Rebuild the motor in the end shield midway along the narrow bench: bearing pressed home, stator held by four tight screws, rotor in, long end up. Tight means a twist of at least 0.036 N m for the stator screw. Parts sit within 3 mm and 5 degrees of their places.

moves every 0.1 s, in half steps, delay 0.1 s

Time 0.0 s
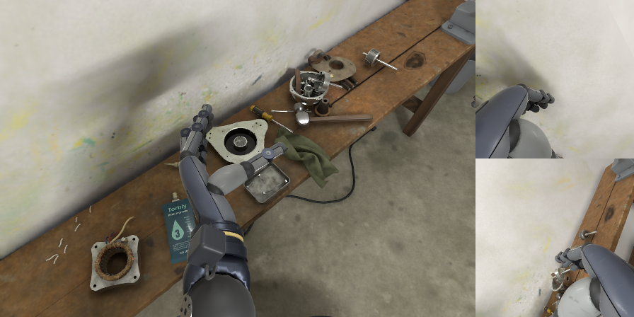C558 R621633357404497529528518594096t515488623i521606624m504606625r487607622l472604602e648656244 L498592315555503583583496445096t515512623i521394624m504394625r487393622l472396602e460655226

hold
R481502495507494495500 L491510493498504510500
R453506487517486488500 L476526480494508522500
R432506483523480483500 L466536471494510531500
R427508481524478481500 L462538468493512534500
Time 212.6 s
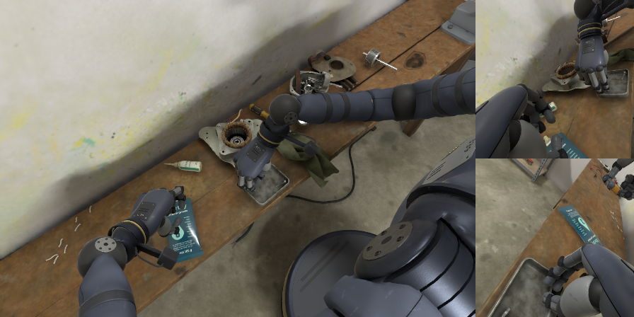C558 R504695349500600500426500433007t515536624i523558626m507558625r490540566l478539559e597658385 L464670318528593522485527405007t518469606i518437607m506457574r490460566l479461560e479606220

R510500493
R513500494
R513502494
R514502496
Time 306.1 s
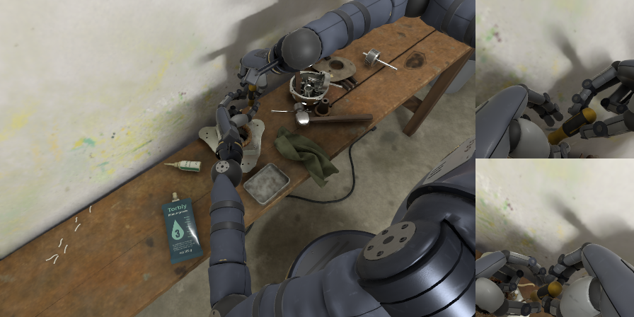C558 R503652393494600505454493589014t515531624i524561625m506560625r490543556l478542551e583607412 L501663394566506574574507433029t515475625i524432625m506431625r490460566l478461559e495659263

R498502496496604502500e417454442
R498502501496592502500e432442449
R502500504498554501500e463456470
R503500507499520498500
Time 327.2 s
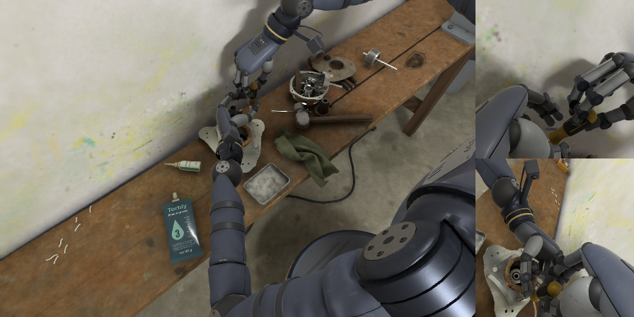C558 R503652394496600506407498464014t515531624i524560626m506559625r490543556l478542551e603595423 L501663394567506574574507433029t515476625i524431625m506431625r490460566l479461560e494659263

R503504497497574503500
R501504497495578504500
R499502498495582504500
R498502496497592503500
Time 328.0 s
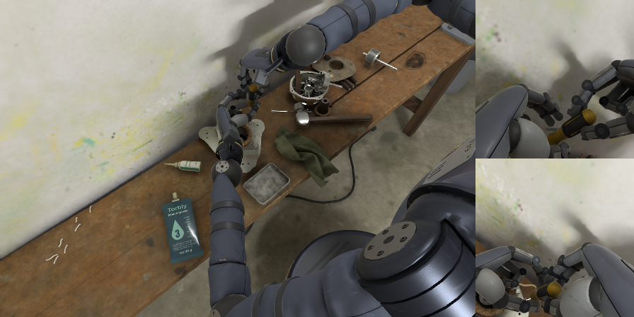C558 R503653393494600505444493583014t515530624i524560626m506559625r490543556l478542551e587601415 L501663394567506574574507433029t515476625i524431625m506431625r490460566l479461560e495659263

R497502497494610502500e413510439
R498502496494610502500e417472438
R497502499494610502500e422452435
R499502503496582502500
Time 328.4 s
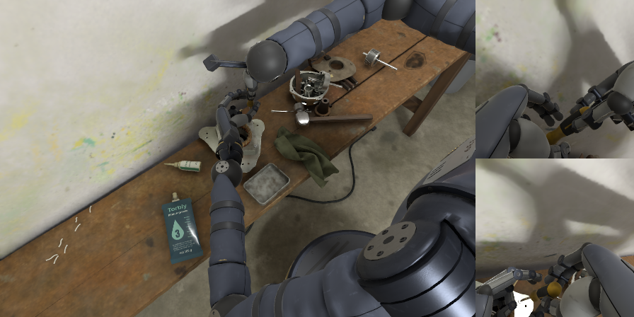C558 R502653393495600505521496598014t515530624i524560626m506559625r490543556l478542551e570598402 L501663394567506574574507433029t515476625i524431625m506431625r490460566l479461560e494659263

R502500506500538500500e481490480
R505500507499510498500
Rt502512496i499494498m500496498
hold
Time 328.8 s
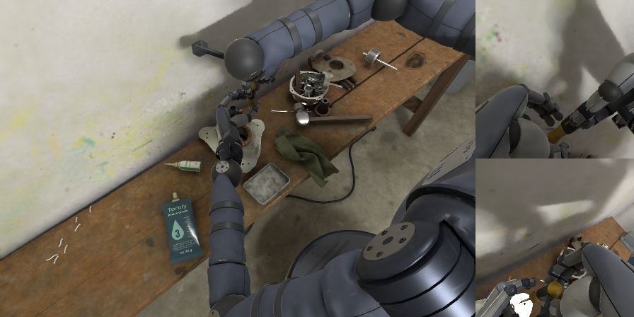C558 R503653394495600505538497593014t515531624i524560626m506559625r490543556l478542551e568597400 L501663394567506574574507433029t515476625i524431625m506431625r490460566l479461560e494659263

hold
Lt500498500i500501500m500501500
Lt500494500i500505500m500505500
Lt500494500
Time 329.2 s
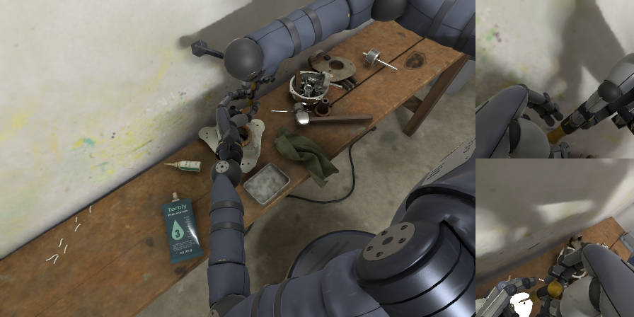C558 R503653394496600505538497593014t515531624i524560626m506559625r490543556l478542551e568597400 L501663394567506574574507433026t515474625i524432625m506432625r490460566l479461560e494659263

Lt500494500i500505500m500505500
Lt500495500i500505500m500505500
Lt500500499i500505500m500505500
Li499505500m500505500
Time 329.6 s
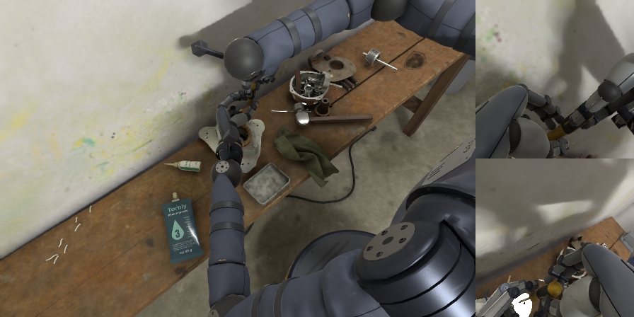C558 R503653394496600505538497593014t515531624i524560626m506559625r490543556l478542551e568597400 L501663394567506574574507433016t515470625i524439626m507438626r490460566l479461560e494659263

Lt500497499i499501500m500501499
Lt500491498i499501499m500502498r500500499l500500499
Lt501486497i499503498m499503498r500500497l500500498
Lt501485496i499505498m499505498l501500497
Lm499506498r500500497
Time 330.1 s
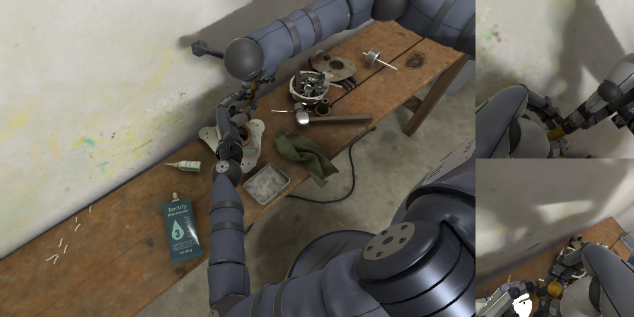C558 R503653394496600505538497593014t515531624i524560626m506559625r490543556l478542551e568597400 L501663394567506574574507433014t515469624i523439625m506439625r490460564l479461558e494659263

Lt501487497m500506498r500500497l501499497
Lr500500497
Lr500500497l500500498
Rt502511497m500496499 Lr500500497l500500498
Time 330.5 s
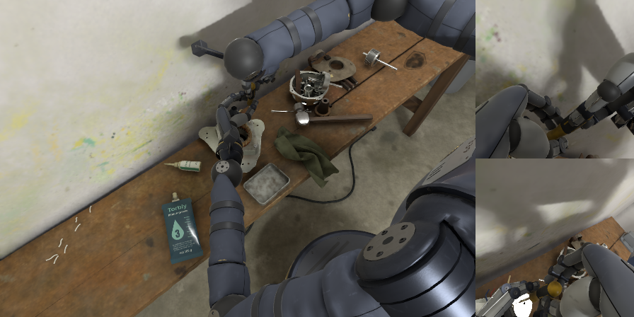C558 R503653394496600505538497593014t515531624i524560626m506559625r490543556l478542551e568597400 L501663394567506574574507433014t515468625i523439625m506439625r490460561l479460555e494659263

Rt501505499i499497499m500498499
Rt500499500i500501500m500501500 Lr500499497l500499498
Rt500498500i500502500m500502500
Rt500497500i500503500m500503500
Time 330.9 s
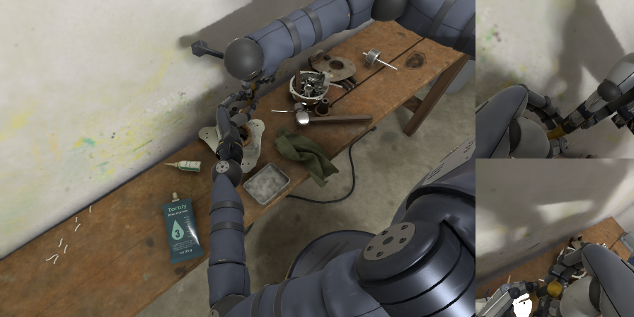C558 R503653394496600505537497593017t515529624i525562626m506560625r490543556l478542551e568597400 L501663394567506574574507433014t515468625i523439625m506439625r490459557l479460552e494659263

Rt500496500i500504500m500504500 Lr500499499l500499499
Rt500493500i500509500m500509500r500498502l500499502
R500500500t500496500m500508500r500499504l500499503
Ri499505500r500498507l501498506 Lt500488496r499499499
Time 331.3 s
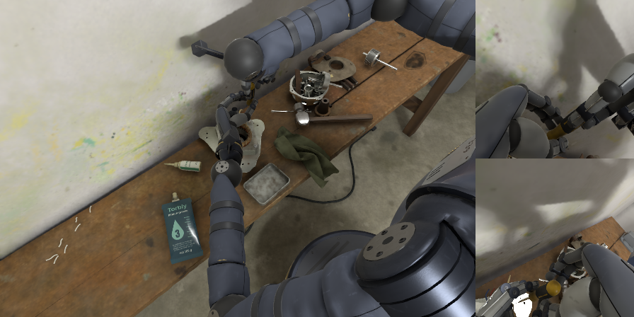C558 R503653394496600505538497593031t515523624i525570626m506568625r490542558l478541552e568597400 L501663394566506574574507433014t515468625i523439625m506439625r490458557l478459551e494659263

Rl500500504
Rr500500504l500500502
Rr500500502l500500502
Rr500500502
R499498498502472499500r500500502e513474514
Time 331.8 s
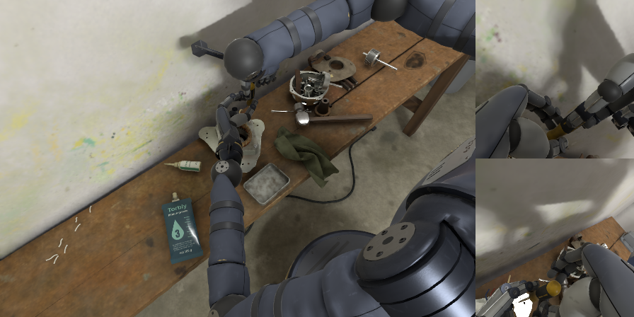C558 R503653394496600505538497593032t515523624i524571626m506570625r490541564l478540557e568597400 L501663394566506574574507433014t515468624i523439625m506439625r490458556l478459551e494659263

R499498498503428497500r500500502l501500501e531454532
R504498498505400496500r500499501l501500501
R506500498504394494500
R504500498504392494500l500499501
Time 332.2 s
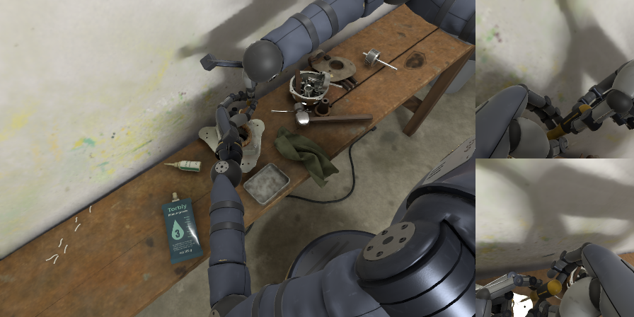C558 R503653393496600505484494599032t515523624i524571626m506570625r490540566l479540559e578589409 L501663394567506574574507433014t515468624i523439625m506439625r490458556l478459551e495659263

R504500500504392494500
R504500500505392496500e586486548
R503498503503392497500
R502498504503400497500
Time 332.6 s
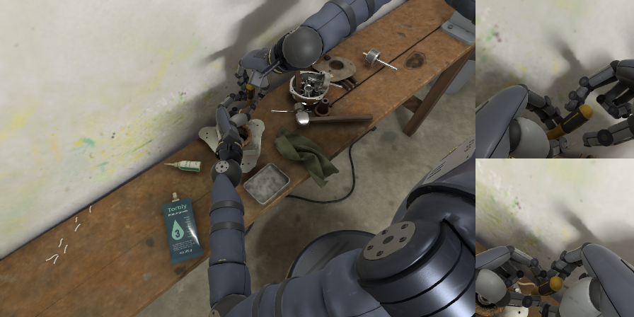C558 R503653393496600506418494557032t515523624i524571626m506570625r490540566l478539559e595586419 L501663394567506574574507433014t515468624i523439625m506439625r490458556l478459551e494659263

R501498506503412497500e549486518
R500500504503422497500
R500498504501430497500
R498498505501436497500
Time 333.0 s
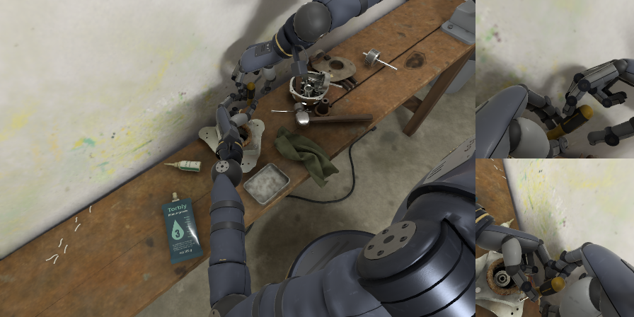C558 R504653394496600506400496496033t515523624i524571626m506571625r490540566l478539559e602584422 L501663394567506574574507433014t515468624i523439625m506439625r490458556l478459551e494659263

R498498505501438497500m501500500
R497500503503436497500e497556503
R497500503503428497500e484578498
R499500503503422497500e474582489
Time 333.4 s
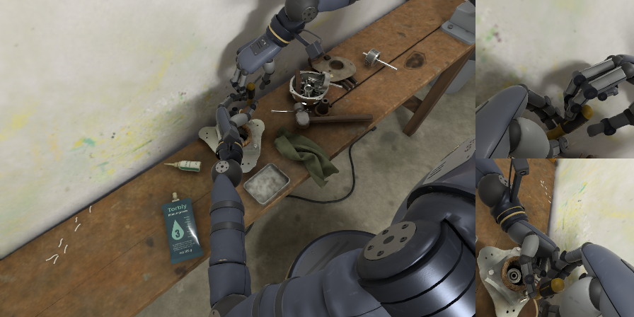C558 R503653395496600506413499451033t515523624i524571626m507571625r490540566l478539559e601594422 L501663394566506574574507433014t515468624i523439625m506439625r490458556l478459551e494659263

R499500503503412497500
R498500501504402494500
R497500497505418496500
R495500493504456498500
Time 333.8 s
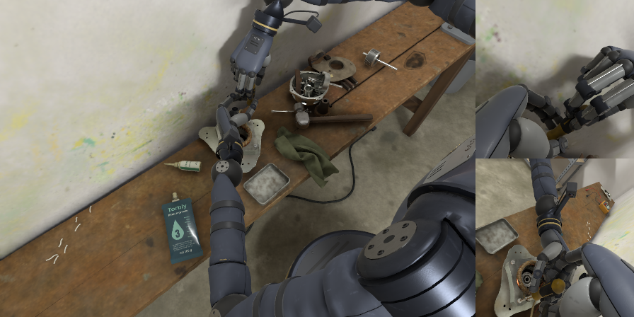C558 R503653395496600505460503408033t515523624i524571626m507571625r490540566l478539559e588602416 L501663394566506574574507433014t515468624i523439625m506439625r490458556l478459551e495659263

R498500494502488499500
hold
R500500500
hold
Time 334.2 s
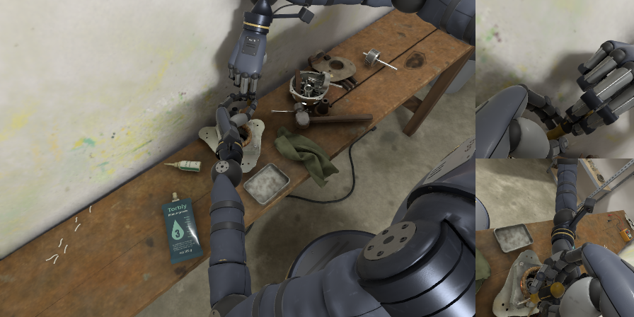C558 R503653394495600505471504404033t515523624i524571626m507571625r490540566l478539559e587602415 L501663394566506574574507433014t515468624i523439625m506439625r490458556l478459551e495659263

hold
R496498502t500501500i500497499m500499500
R495498504t500505499i500495499m499497499r500501499l500501499 Lt499489497i500505499m499507497r500499500
Rt500501500i500498500m500499500r500501500l501500500
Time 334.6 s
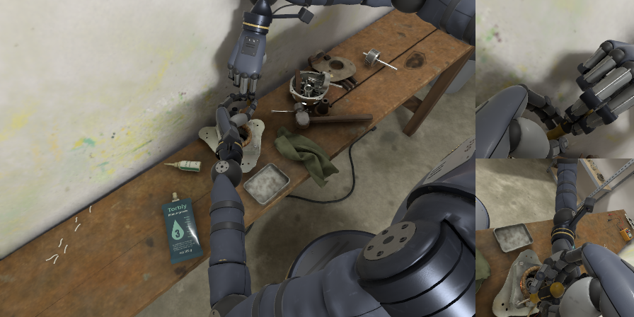C558 R502652394495600506471504405031t515524624i524570625m507570625r490540566l478539559e586602414 L501663394566506574574507433014t515468624i523439625m506439625r490458556l478459551e495659263

Rt500504500i500498500m500498500r500500499l501500499
Rt500499500i500501500m500500501r500500501l500500501
Rt500504499i500498499m500497499r500500499l500500499
Rt500502500i500496500m500496500r500500501l500500501
Rt500502501i500497501m500495500
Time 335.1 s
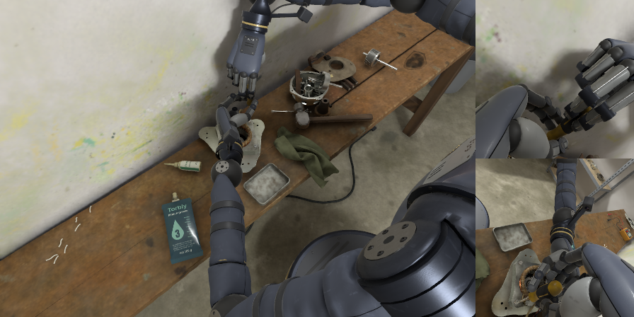C558 R502652394495600506471504405024t515528623i524567625m506567625r490540565l479539559e586602414 L501663394567506574574507433014t515468624i524439626m506439625r490457556l478459551e495659263

Rt500501501i500497501
Rt500502500i500495500m500495500
Rt500504500i500494500m500495500
Ri500496500m500495500
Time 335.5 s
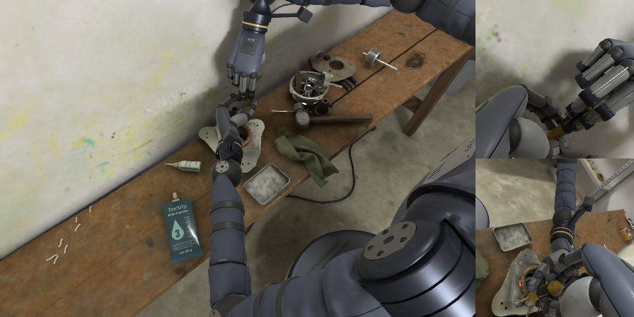C558 R502652394495600506471504405018t515529624i524563626m506562625r490540566l479539560e586602414 L501663394567506574574507433014t515468624i524439626m506439625r490457556l478459551e495659263

Rt500499500i500498499m500499500
Rt500504499i499497499m500499499r500500499l500500499
Rt500509497i499495498m500497498r500500497l500500498
Rt501512497i499493498m500495498l501500497
Rr500500497
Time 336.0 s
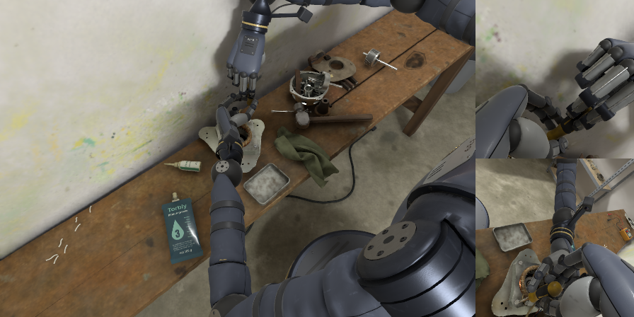C558 R502652394495600506471504405015t515531624i524561626m507560625r490540564l479539558e586602414 L501663394566506574574507433014t515468624i524439626m506439625r490457556l478459551e495659263

Ri499493498r500500497l501501497 Lt500491498i499504499m500505498
Rm499495498r500500497 Lt500497499i500501499m500502499
Rr500500497l500500498 Lt500501500i500499500m500499500
Rr500500497l500500498 Lt500502500i500498500m500498500
